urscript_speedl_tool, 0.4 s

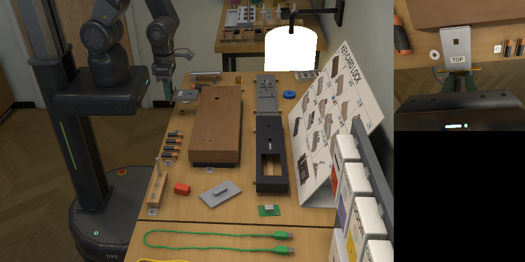R -146 641 1183, 0 100 1, -13 1 -99, 24. Camera 721, -4 56 83, 100 8 0

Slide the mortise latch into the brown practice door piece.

speedl(in_tool([-0.002, 0.018, 0.064, 0.00, 0.00, -0.01]), a=5)
rq_move(225)
